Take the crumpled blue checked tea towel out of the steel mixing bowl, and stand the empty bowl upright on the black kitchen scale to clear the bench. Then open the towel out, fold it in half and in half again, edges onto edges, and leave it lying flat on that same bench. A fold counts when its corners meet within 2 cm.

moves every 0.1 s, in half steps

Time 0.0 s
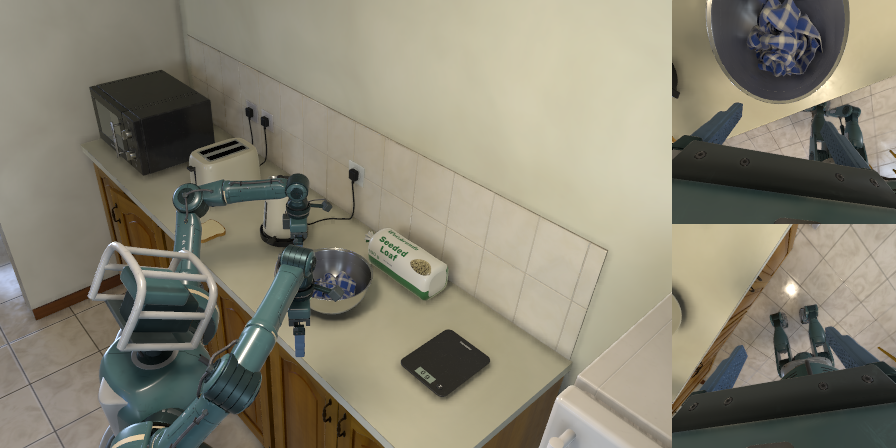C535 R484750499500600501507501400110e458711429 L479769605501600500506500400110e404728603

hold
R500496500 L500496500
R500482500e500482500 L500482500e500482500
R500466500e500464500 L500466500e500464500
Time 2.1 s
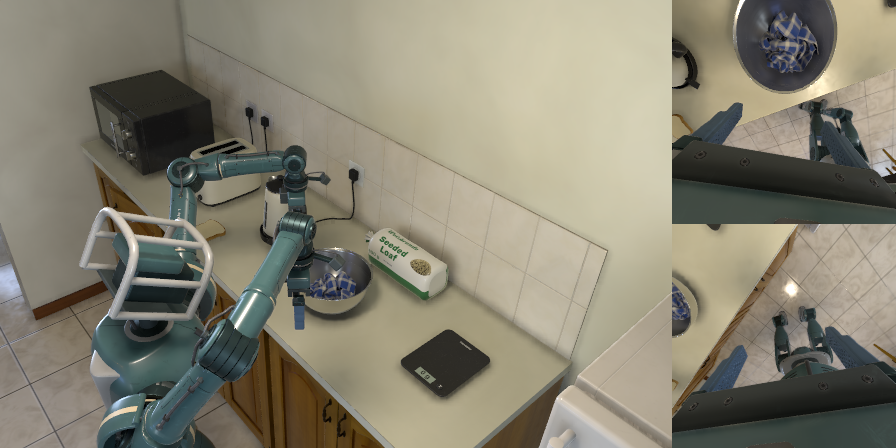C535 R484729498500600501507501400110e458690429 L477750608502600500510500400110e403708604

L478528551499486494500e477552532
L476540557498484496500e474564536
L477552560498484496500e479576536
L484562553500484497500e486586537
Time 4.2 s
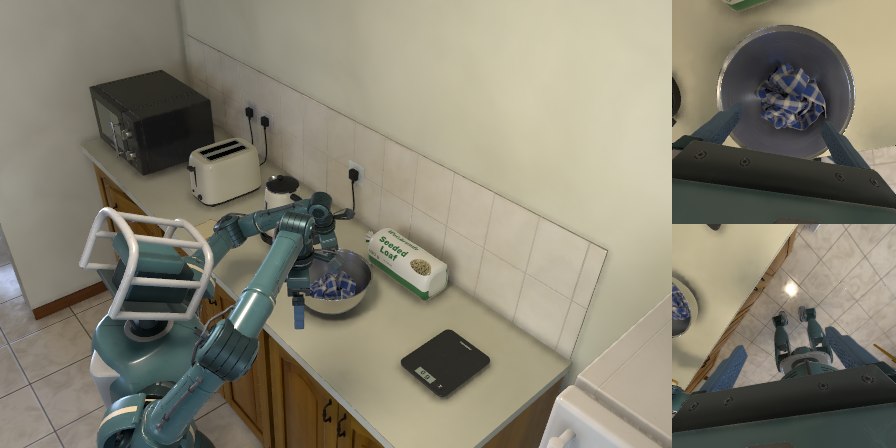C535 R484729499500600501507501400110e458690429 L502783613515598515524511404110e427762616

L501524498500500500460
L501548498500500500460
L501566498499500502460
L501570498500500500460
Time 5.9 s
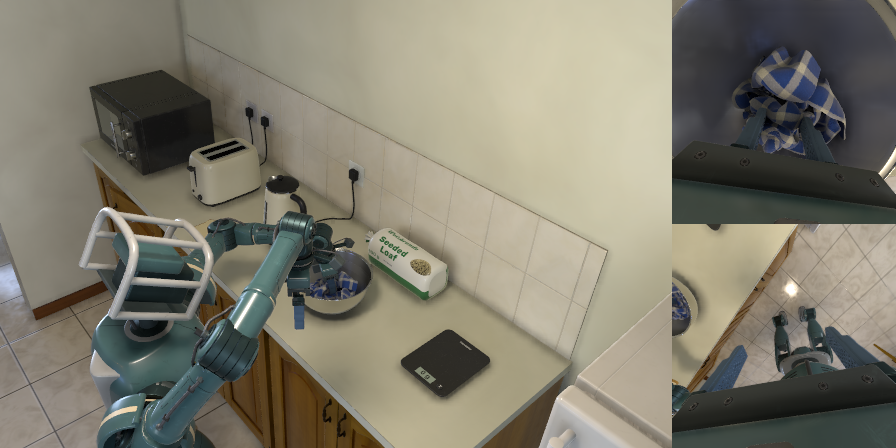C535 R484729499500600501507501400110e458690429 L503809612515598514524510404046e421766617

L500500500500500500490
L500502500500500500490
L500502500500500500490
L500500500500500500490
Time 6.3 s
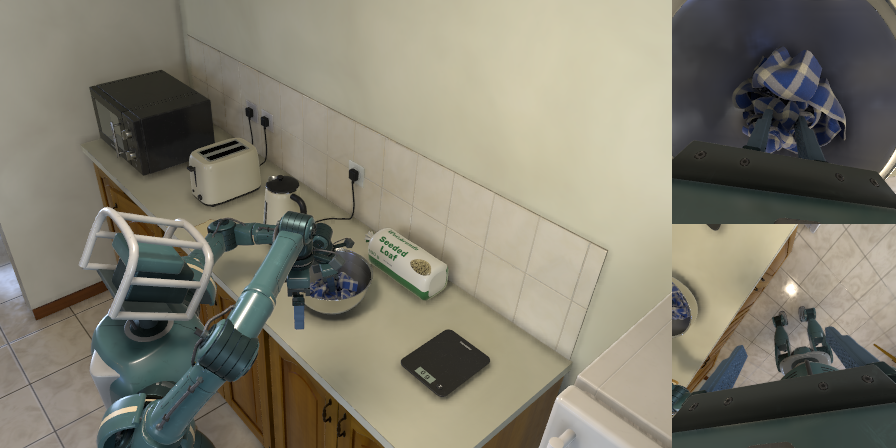C535 R484729499500600501507501400110e458690429 L503809612515598514524510404028e421766617

L500500500500500500490
L500500500500500500490
L500500500500500500491
L500500500500500500492
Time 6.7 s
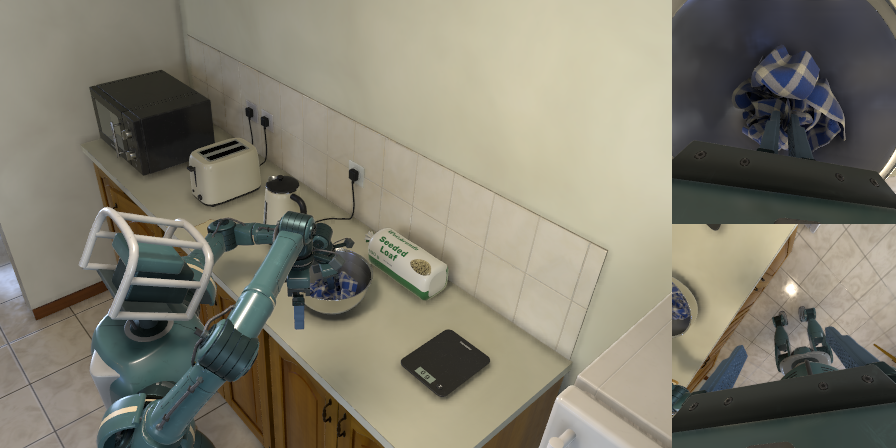C535 R484729499500600501507501400110e458690429 L503809612515598514524510404012e421766617

hold
L500500500500500500495
hold
hold
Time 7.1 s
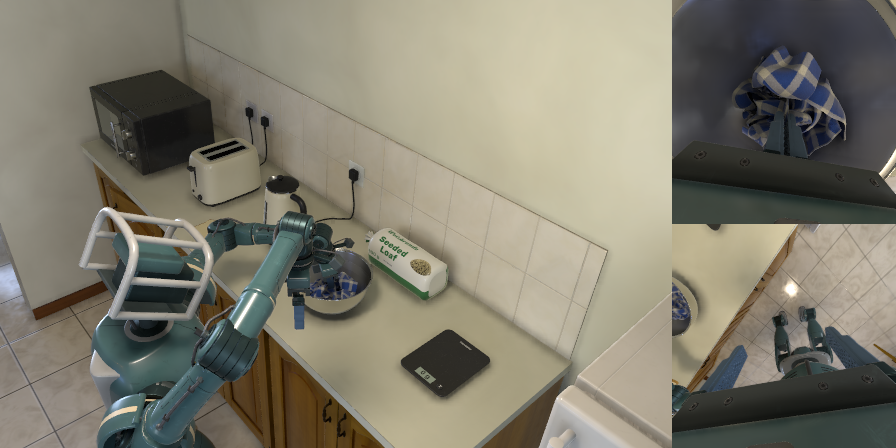C535 R484729499500600501507501400110e458690429 L503809612515598514524510404003e421766617

hold
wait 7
R500500500500500500460 L504476501503500500500
R500500500500500500460 L508448503504500498500
R500500500500500500460 L512418504505500494500
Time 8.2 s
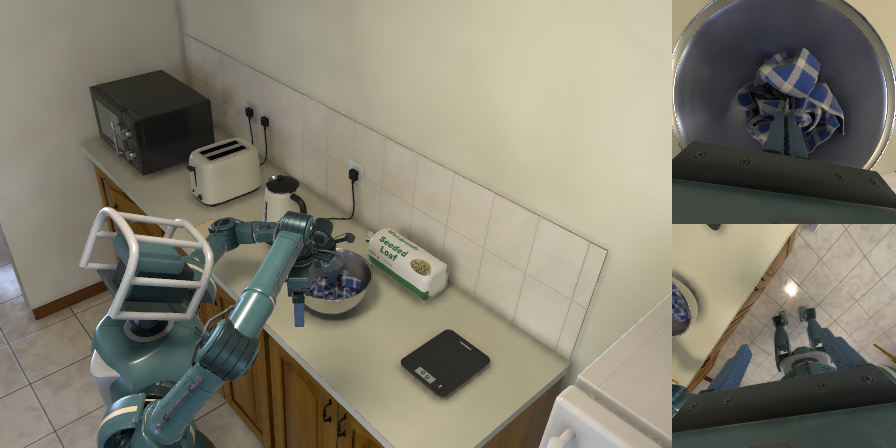C535 R484729499500600501507501400091e458690429 L504802613516597516524511404003e422766617

R500500500500500500460 L516400504505500494500
R500500500500500500460 L518388506507500493500
R500500500500500500466 L519386504507500493500
L518388503509500491500e541472490
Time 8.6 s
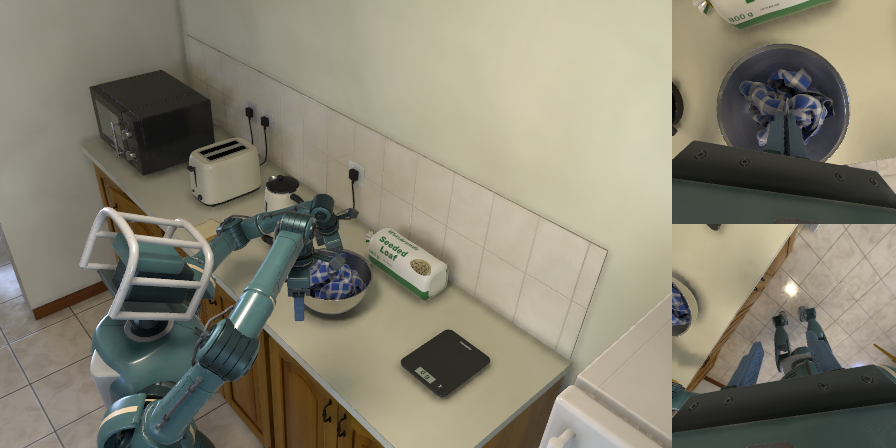C535 R484729499500600501507501400055e458690429 L508779614522596520525514404003e429763615

R501502498 L517388500508500489500e532458493
R504510491505506504500 L516388492506500482500e518446498
R510522480513512507500 L517388483504502478500e514452498
R515534469519518511500 L517390473504504471500e514462495
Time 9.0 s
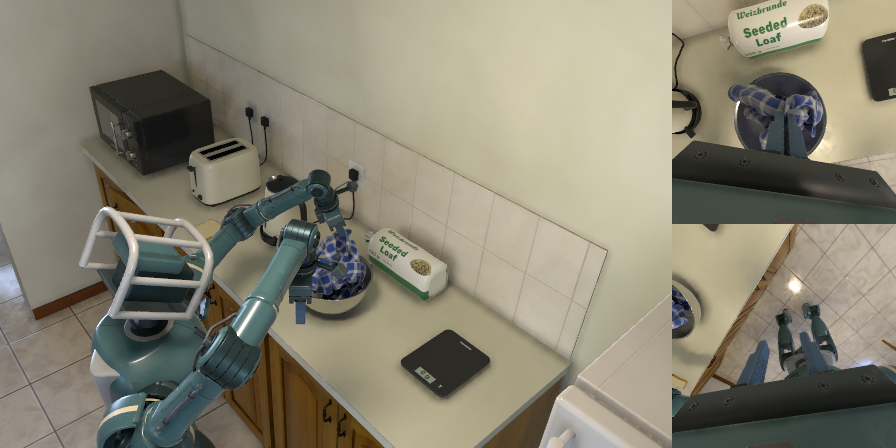C535 R485732496498600506501506400043e460691425 L511756611534591523526514404003e435754614

R518542461524522515500 L517394466503504465500
R520548458525524516500 L516396465503504462500
R522546459525524516500 L515396462501504461500
R522546459525524516500 L513396458501506461500
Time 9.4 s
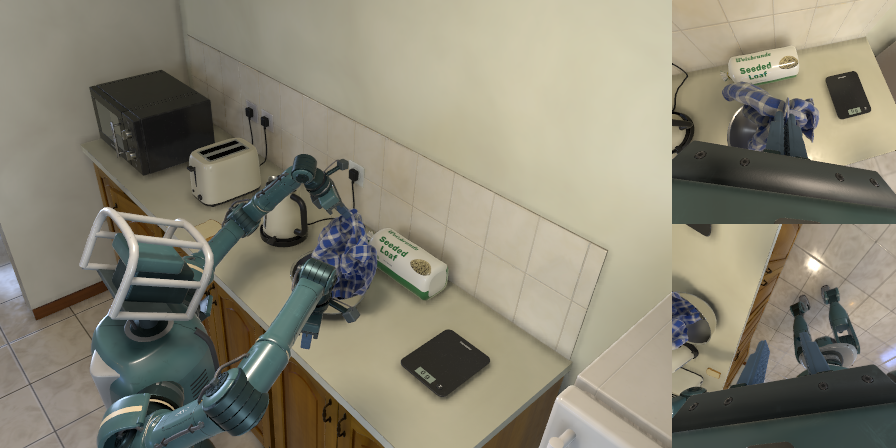C535 R489742488489596525483523404043e464697408 L514734604558578523526508404003e438749613

R523546458525526516500e504540419 L513394455501506461500
R522546456525526516500e500540421 L512392452500506463500
R522544456525524516500 L510392448500506466500
R523544458525524516500 L505396445502508467500
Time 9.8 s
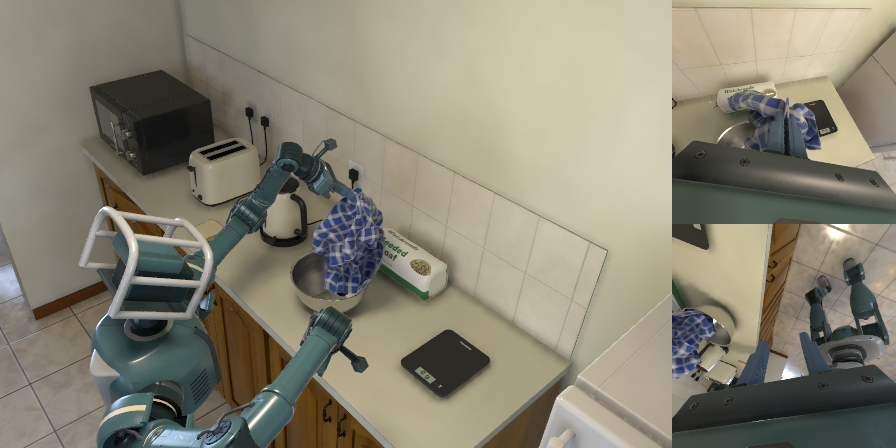C535 R494751479484588545463537415043e464706392 L516712593577561520523502403003e443743609

R525544459525526516500 L504398439502508470500
R525544459525526516500 L503400438500510473500
R522542459525524516500 L501402434499510474500
R523538462524522518500 L499406430499512477500
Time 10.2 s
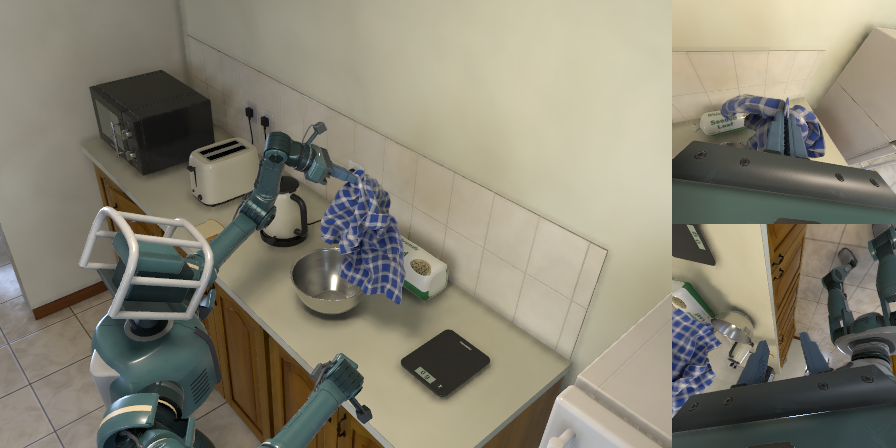C535 R499760470485576564444546431043e462719377 L516691580588545514516499401003e450735603

R522534466526520519500 L497408426501512478500e524448463
R519528474526518519500 L495410425501512481500
R516522482526516522500 L493412424500514483500
R514514488527514524500e494538481 L493412424500514483500
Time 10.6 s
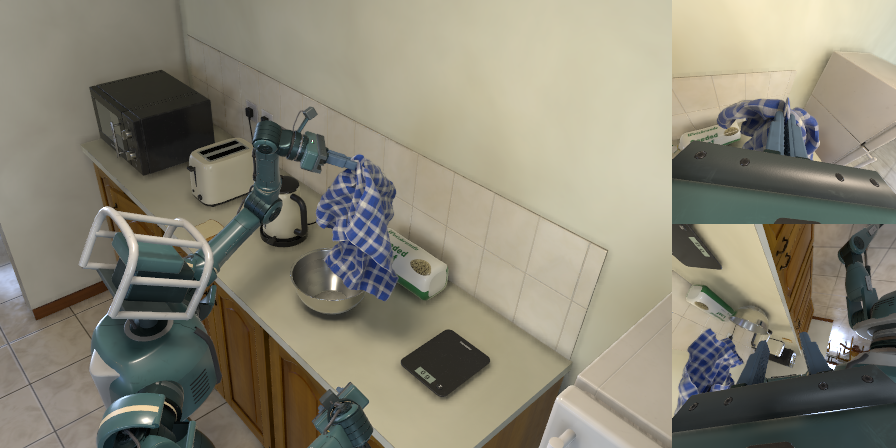C535 R503766465483560579429548448043e460730369 L515672564594533505507497400003e456724594

R515510493528512525500 L493412424500514483500
R510502500528508525500 L493412421502514484500
R509496504528506525500 L491412420499514484500
R507494507527504527500 L492412423499512484500
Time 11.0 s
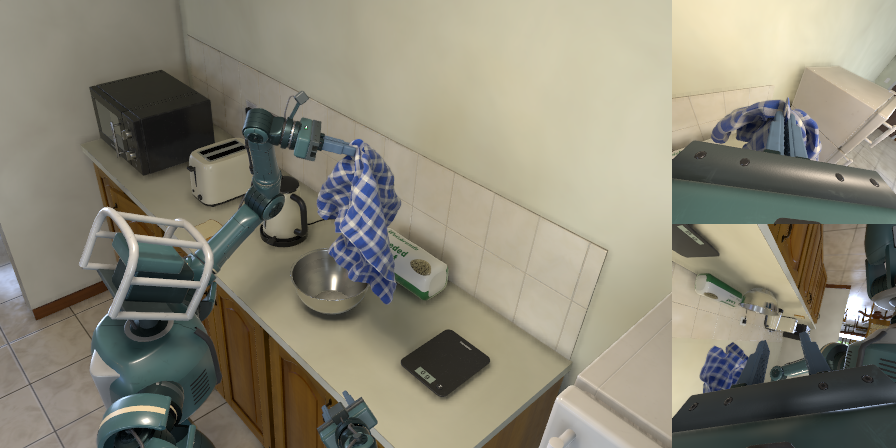C535 R506766465479539590418542462043e460738367 L513654548597523496497497400003e458712582

R506492509527504527500 L492412423500514483500
R506492509528504525500 L492412423500514483500
R509490509528504525500 L491412424500514483500
R509492509527504527500 L490412421500514483500
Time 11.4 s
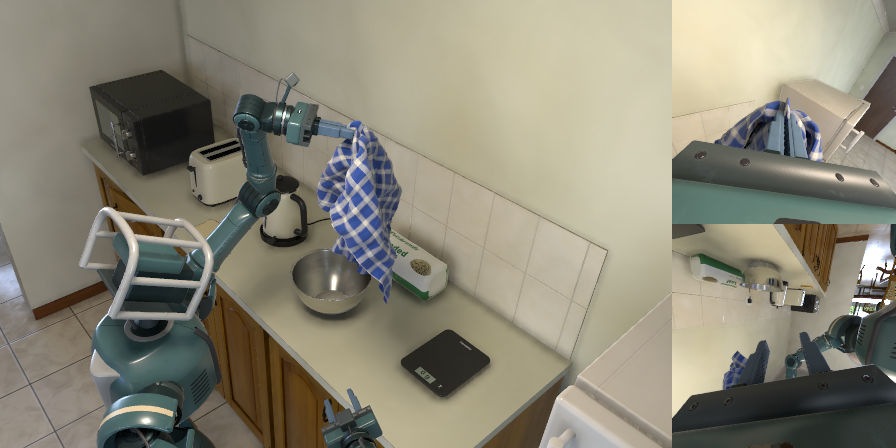C535 R507764467476515596410532472043e462745367 L512636532598512487487498401003e457701569

R507492507527504527500e508528503 L489416426500512483500
R507492507530504527500e508526506 L492432440501510486500
R510492507530504527500 L494450456500508490500e482474457
R511492505527504527500 L498474479
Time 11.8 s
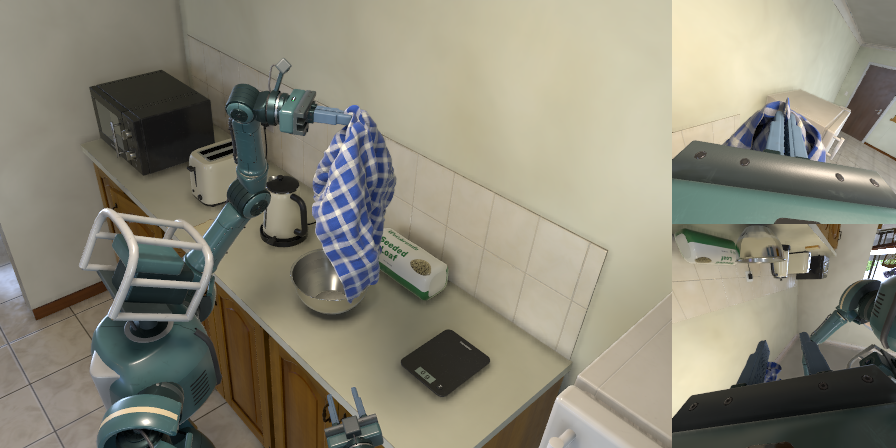C535 R509762468477491597404519479043e464750369 L510623520598504480480500402003e452693556

R511490505527504527500
R510494507528504525500
R511494505527504524500
R509494501522504521500
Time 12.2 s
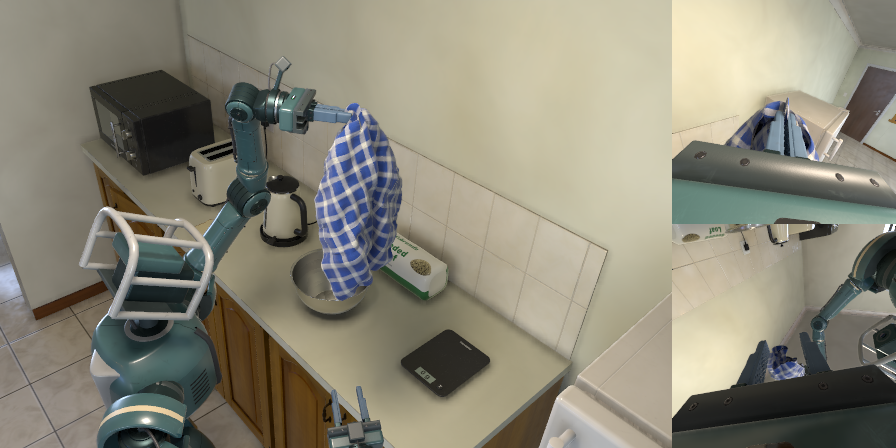C535 R511761469484468593401504484043e466757370 L510623520598504480480500402003e452692556

R506496502516502516500
R502496501507502507500
R502500501503502502500
R500500500
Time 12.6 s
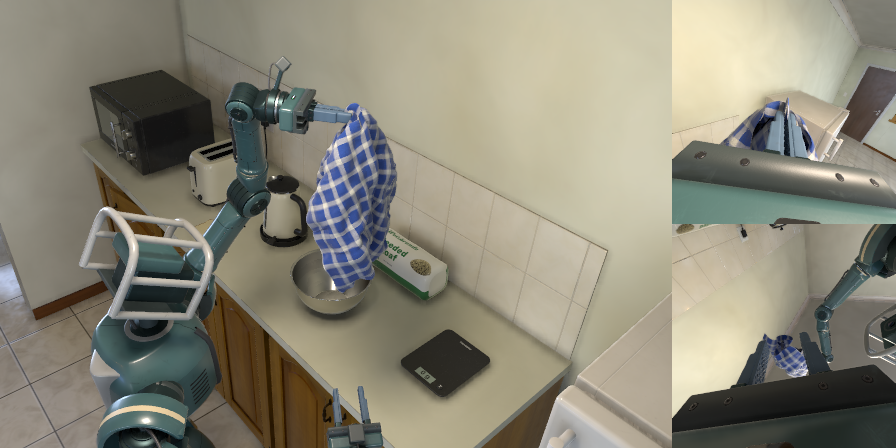C535 R512760469487462592401500486043e466759370 L510623520598504480480500402003e452692556

hold
hold
E493496
E473485
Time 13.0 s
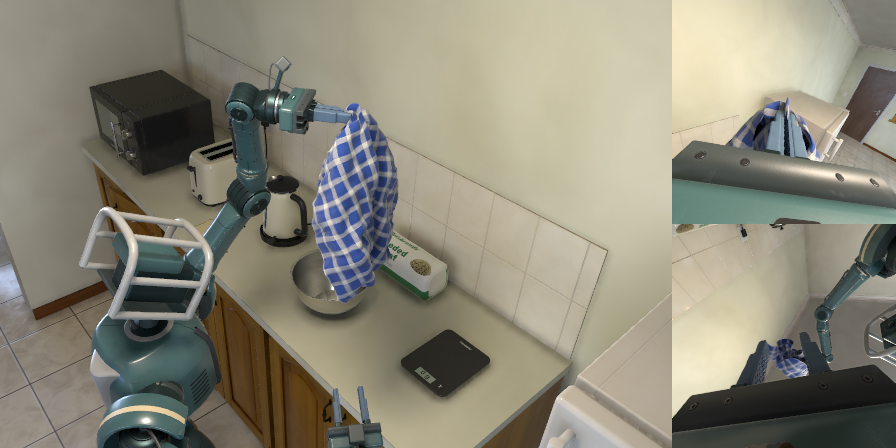C535 R512760469487462592401500486043e466760370 L510623520598504480480500402003e452692556

E447470
E432461
E438465
hold
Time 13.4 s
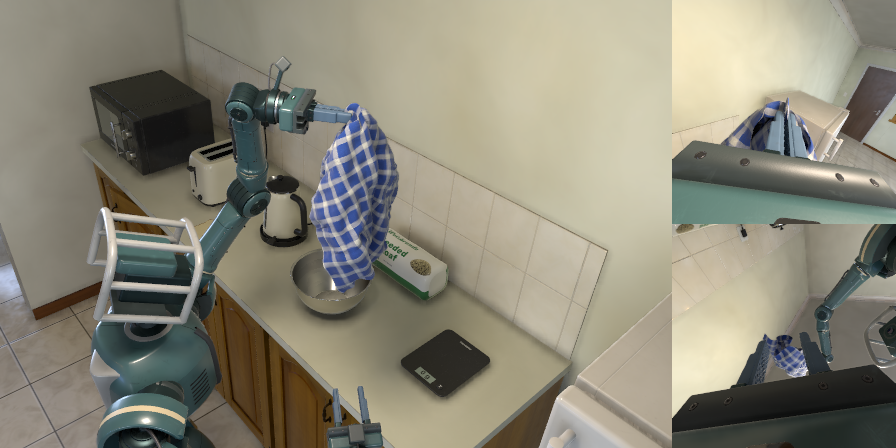C535 R512760469487463592401500486043e466760370 L510623520598504480480500402003e452692556

hold
hold
hold
hold
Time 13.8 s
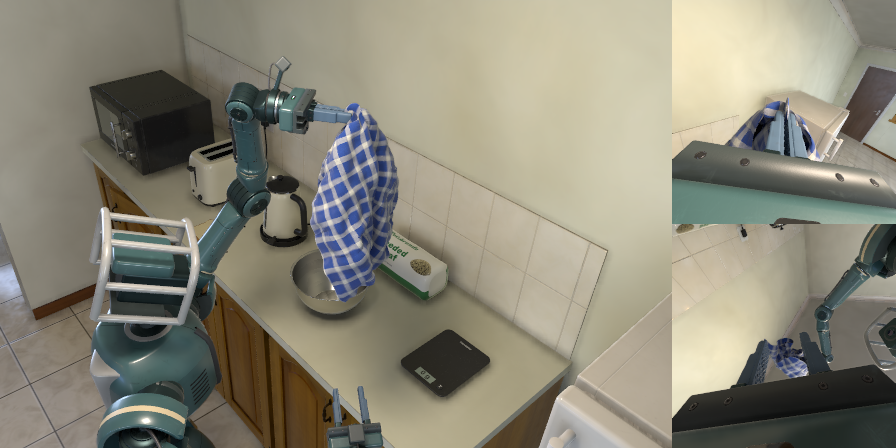C535 R512760469487463592401500486043e466760370 L510623520598504480480500402003e452692556

hold
hold
hold
hold
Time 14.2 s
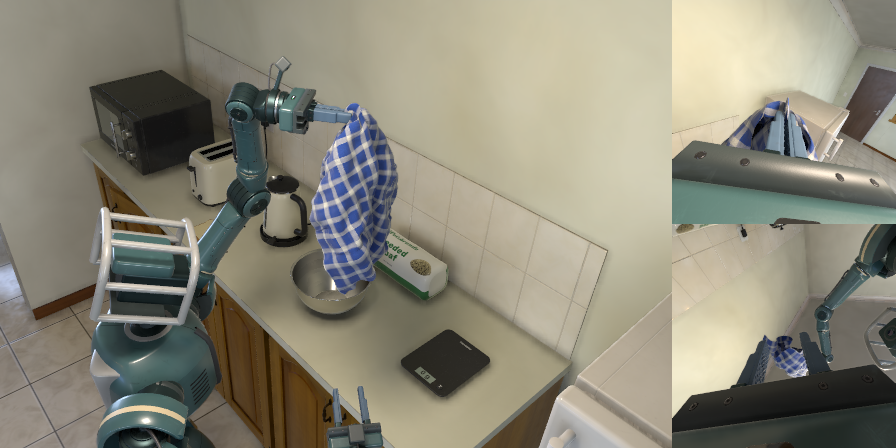C535 R512760469487463592401500486043e466760370 L510623520598504480480500402003e452692556

hold
hold
hold
hold
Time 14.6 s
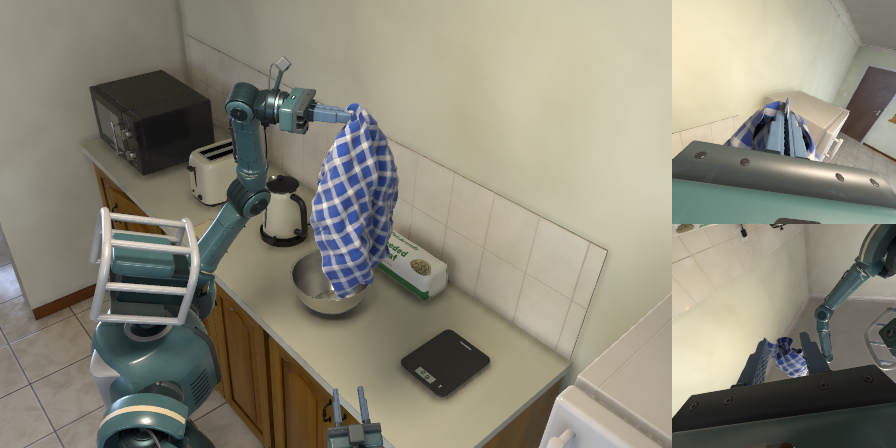C535 R512760469487463592401500486043e466760370 L510623520598504480480500402003e452692556

hold
hold
hold
hold
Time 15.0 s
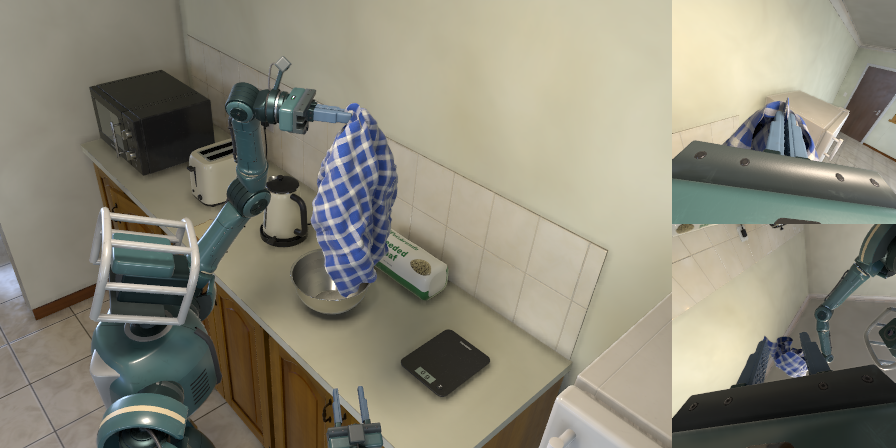C535 R512760469487463592401500486043e466760370 L510623520598504480480500402003e452692556

hold
hold
hold
hold
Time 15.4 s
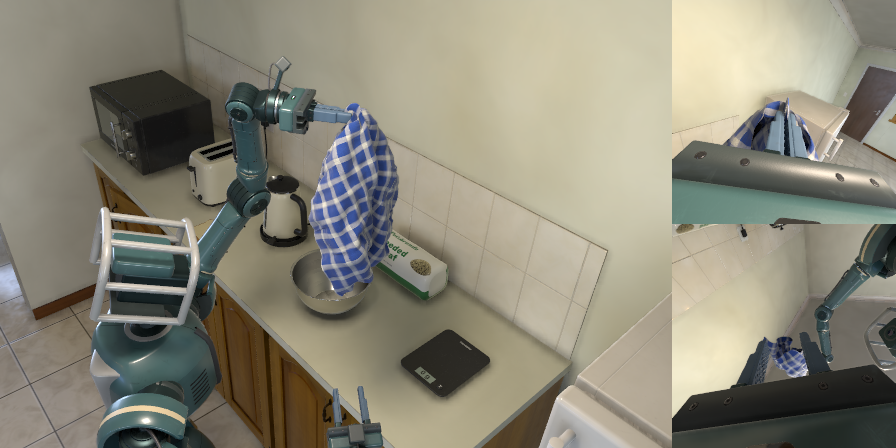C535 R512760469487463592401500486043e466760370 L510623520598504480480500402003e452692556

hold
hold
hold
hold
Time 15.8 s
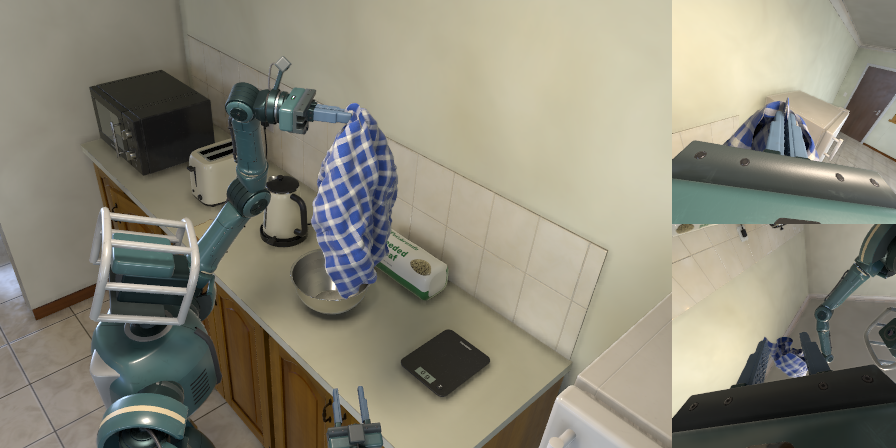C535 R512760469487463592401500486043e466760370 L510623520598504480480500402003e452692556

hold
hold
hold
hold
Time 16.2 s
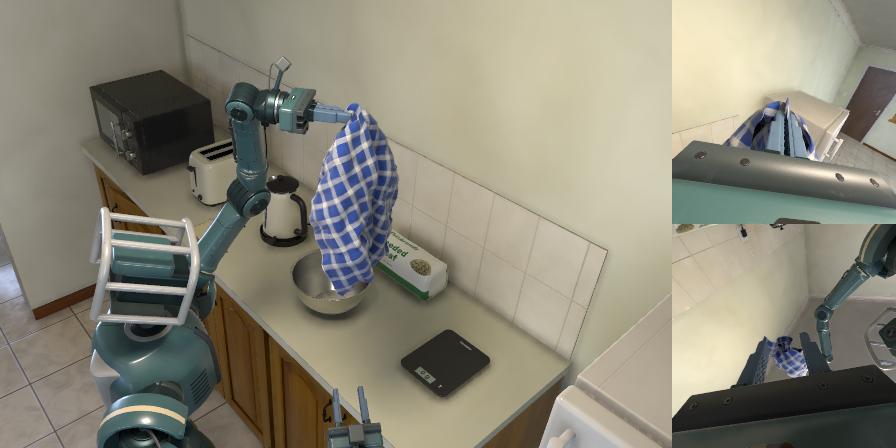C535 R512760469487463592401500486043e466760370 L510623520598504480480500402003e452692556

hold
hold
hold
hold
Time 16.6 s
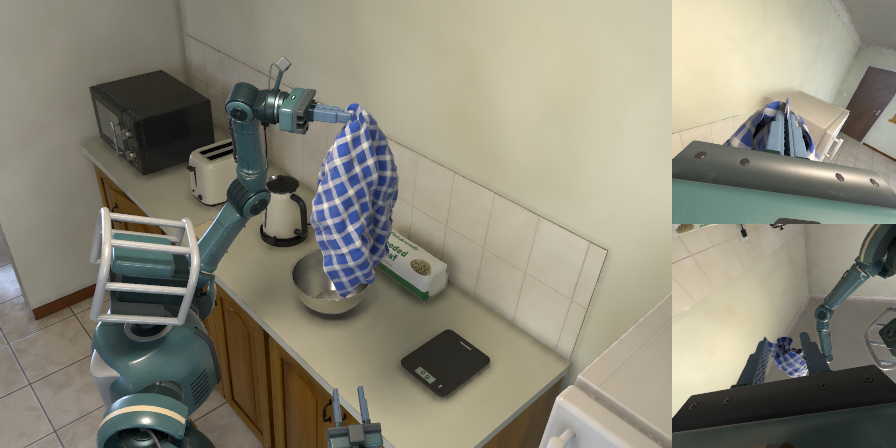C535 R512760469487463592401500486043e466760370 L510623520598504480480500402003e452692556

hold
hold
hold
hold
hold
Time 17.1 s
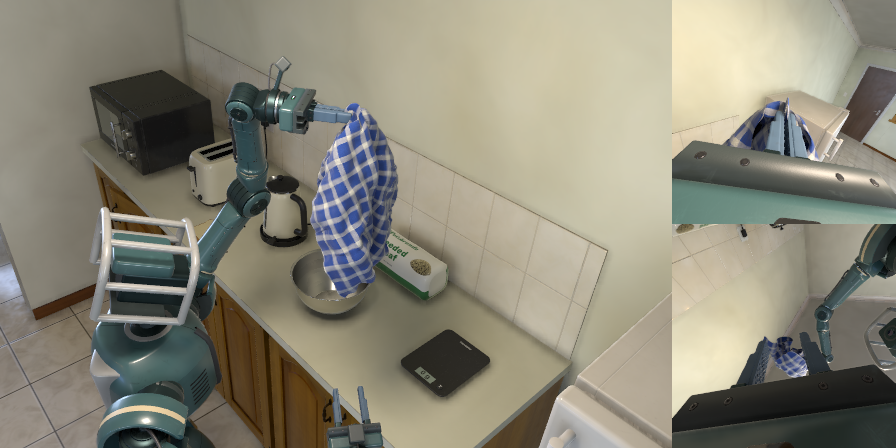C535 R512760469487463592401500486043e466760370 L510623520598504480480500402003e452692556

hold
hold
hold
hold
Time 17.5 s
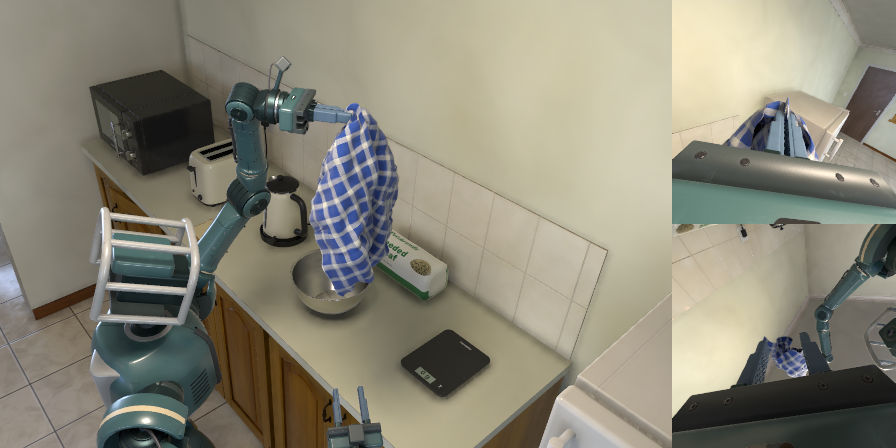C535 R512760469487463592401500486043e466760370 L510623520598504480480500402003e452692556

R498490506505492510500
R494478513509484522500
R490464522518476535500
R490456528522472547500
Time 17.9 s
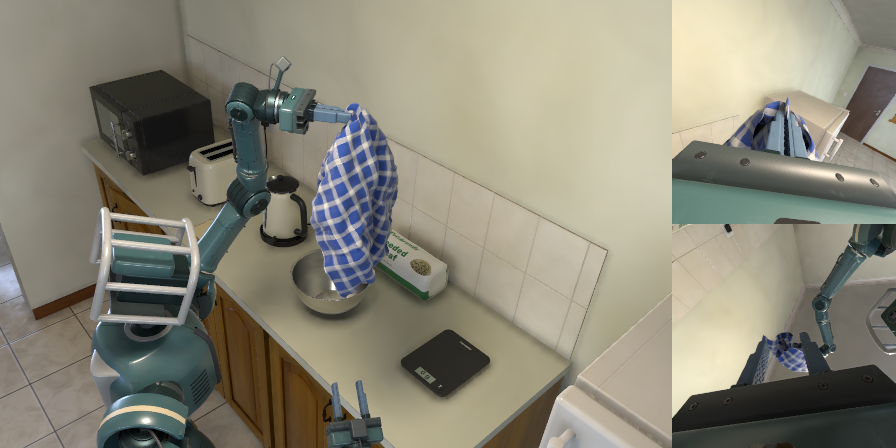C535 R511756472484454587404487475043e468761373 L510623520598504481481500402003e452692556

R489450532524466554500
R490446530526464555500e527510532
R492446531528464556500e525510532
R494450532525466557500e521514530
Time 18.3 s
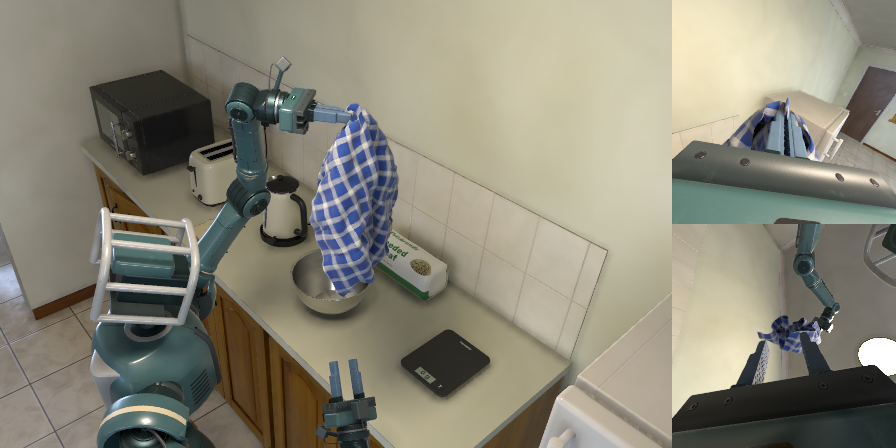C535 R509745478485433573424460448043e474763379 L510623520598504480480500402003e452692556

R494450532525466557500e520516530
R494450530526466555500
R496452530526466555500
R497456528525468551500
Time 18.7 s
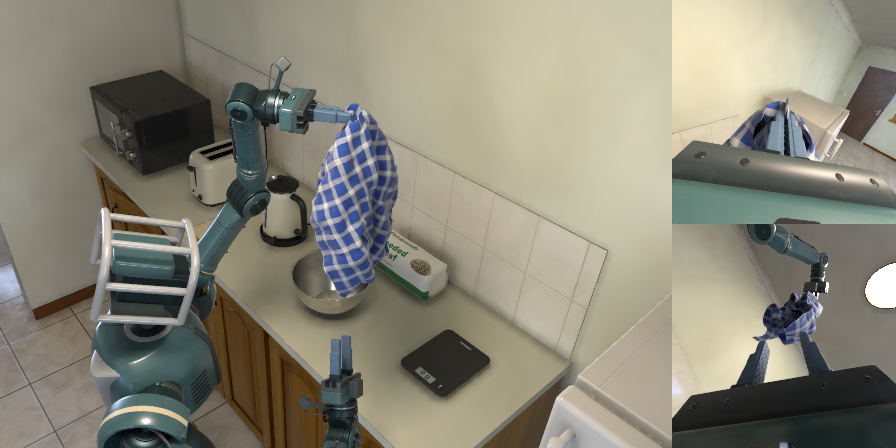C535 R507735485499418557461448424043e478767386 L510623520598504480480500402003e452692556

R497466522518476540500
R499478515512484527500e509504518
R499488508506492515500
hold
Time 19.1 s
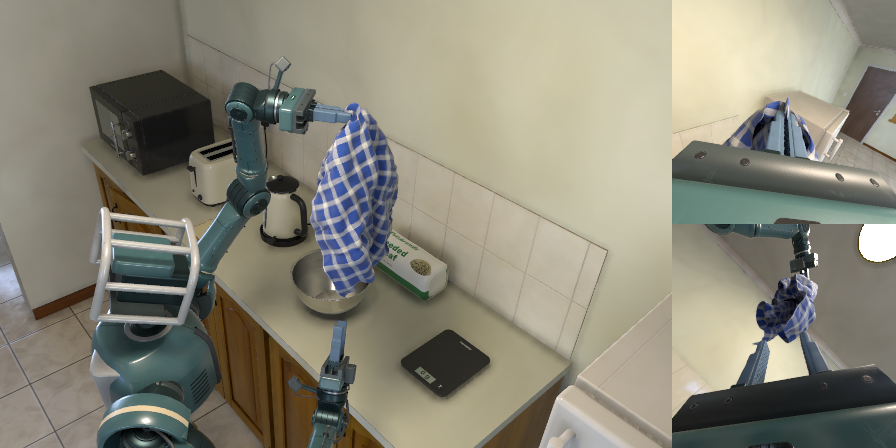C535 R507729488510413549483450415043e480769390 L510623520598504480480500402003e452692556

R500500500500500500500
hold
hold
hold
hold
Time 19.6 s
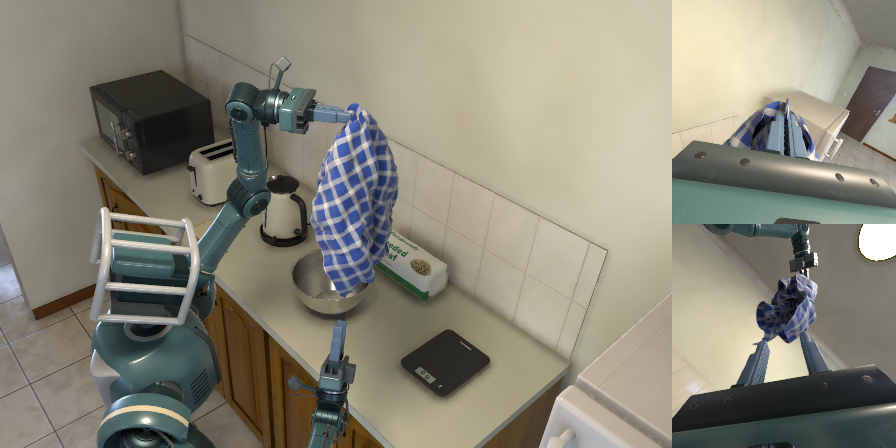C535 R507729488510413549483450415043e480769390 L510623520598504480480500402003e452692556

R503486505503494499500
R504472512506490500500
R504458518509484499500
R506450521509482499500
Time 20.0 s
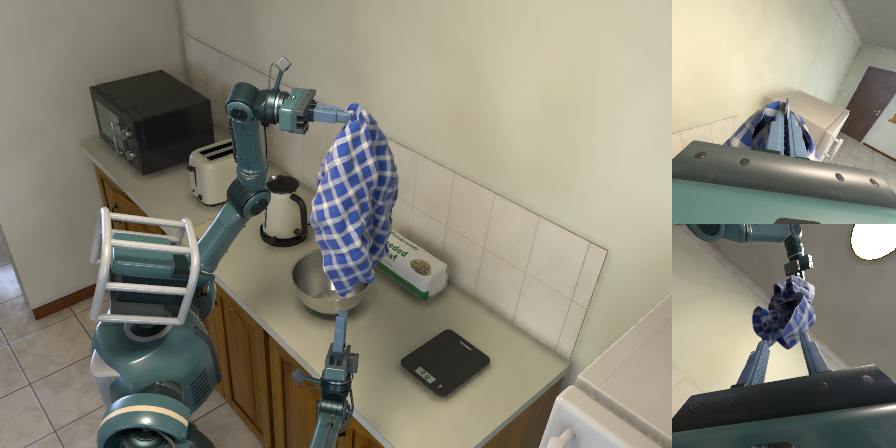C535 R508723491505411546490454412043e482767393 L510623520598504481480500402003e452692556

R508446522511482499500
R508448522511482499500e521474539
R506456519509484499500
R504468514506488500500
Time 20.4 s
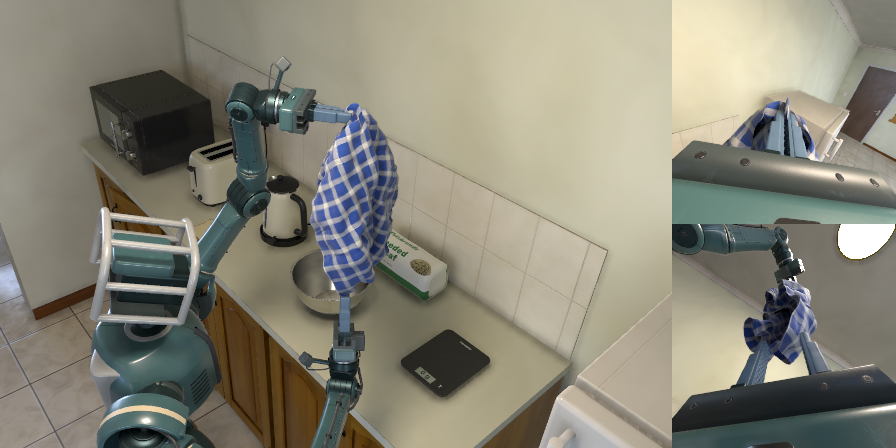C535 R509713495499408540501460408043e486763401 L510623520598504480480500402003e452692556

R502482507
hold
R500500500500500500500
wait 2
R500500500500500500460
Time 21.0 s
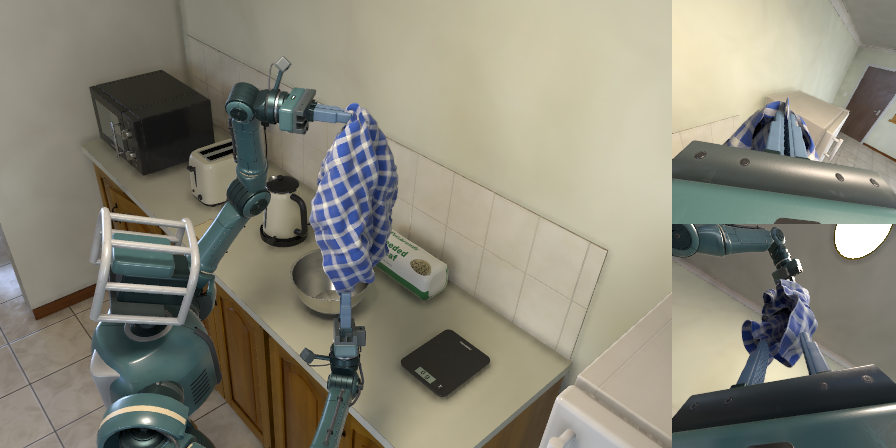C535 R509712495499408539502461408043e487762403 L510623520598504480480500402003e452692556

R500500500500500500460
R500500500500500500461
hold
hold
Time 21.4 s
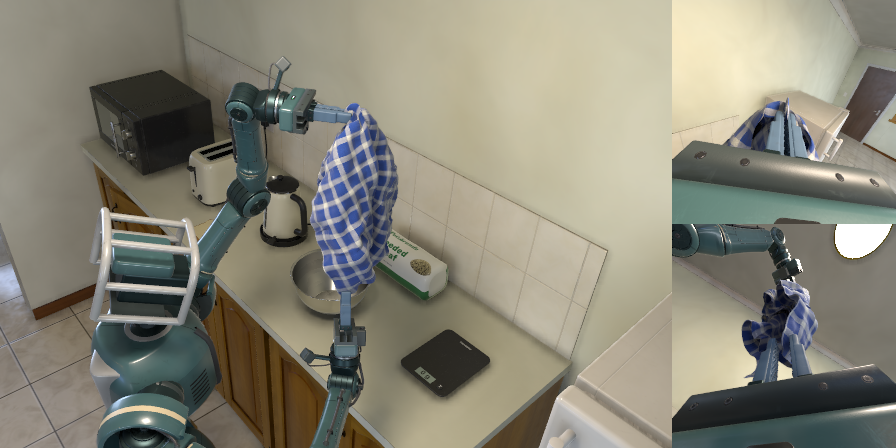C535 R509712495499408539502461408012e487762403 L510623520598504480480500402003e452692556

hold
hold
hold
hold
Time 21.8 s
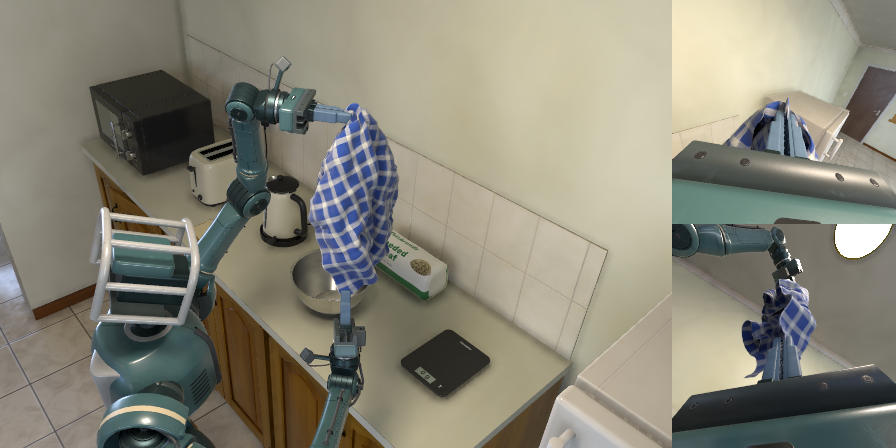C535 R509712495499408539502461408001e487762403 L510623520598504480480500402003e452692556

hold
hold
hold
hold
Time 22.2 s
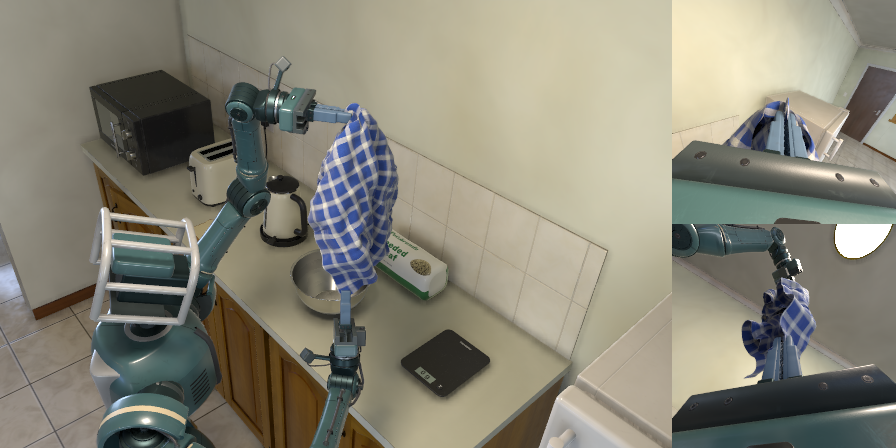C535 R509712495499408539502461408001e487762403 L510623520598504480480500402003e452692556

hold
hold
hold
hold
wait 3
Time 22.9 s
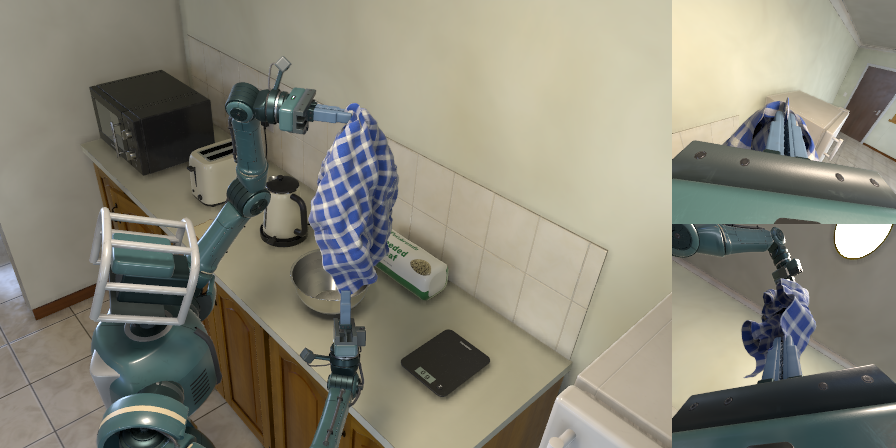C535 R509712495499408539502461408001e487762403 L510623520598504480480500402003e452692556

R512478502491508503500 L499516510502500501500
R527454503481516506500 L499536521503500503500
R542424506468528508500e490436461 L500558538504498506500
R554404508458536511500e482416454 L499574548506496508500
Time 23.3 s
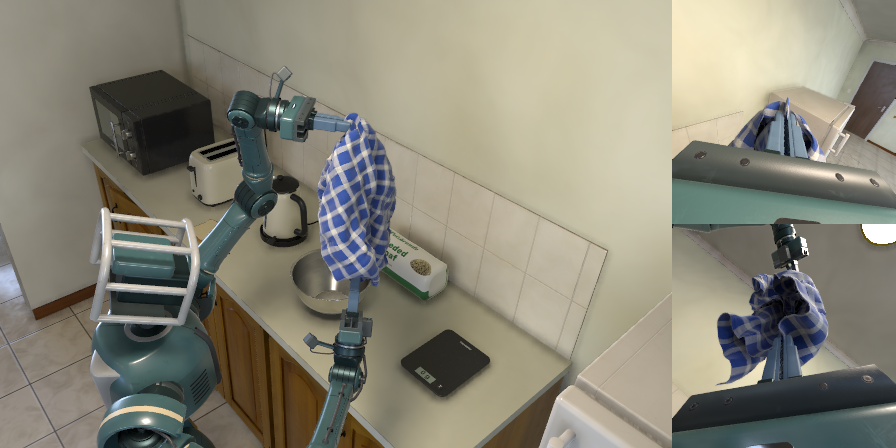C535 R516700496510416553492446416001e485756398 L510632525598506482482502402003e455697562

R558388503453540514500e476404458 L496586549508496509500
R555386499453540516500e470396465 L495588545509498511500
R544392494456538517500e461386472 L497586535511498512500
R534398488459534516500e445364482 L496580524511498512500
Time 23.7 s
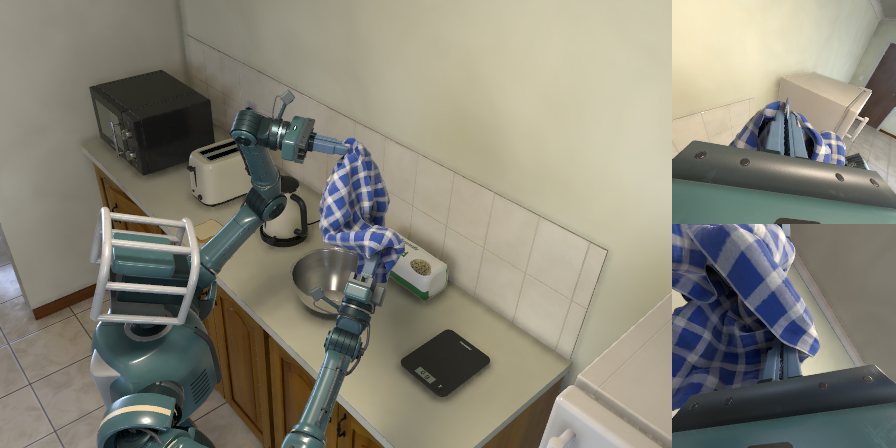C535 R526678496535438570480422441001e480734391 L509650534598514485484507402003e460708575

R524410485463530517500e427356490 L496574513509500511500
R518408479467528516500 L497572509509502511500
R514412477472528516500 L496570505509504511500
R509410473473528516500 L496570499509504511500e499528529
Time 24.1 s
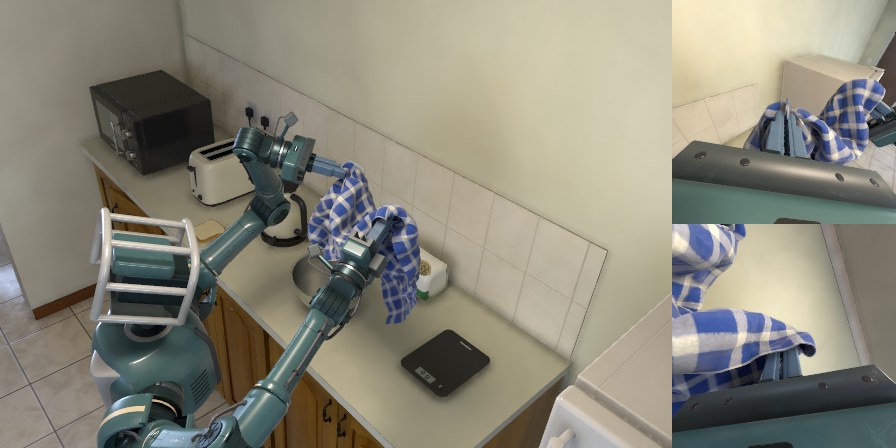C535 R529660493554460574480409465001e463705391 L509665536596523485482512402003e462716581

R502408469473526516500 L495570490508504513500e489520532
R494404462475526517500 L494574485510504514500e485516533
R486396455475528519500e397424567 L496582475513506517500e489516528
R476392452476528521500e432452566 L496588469513508517500e490514522
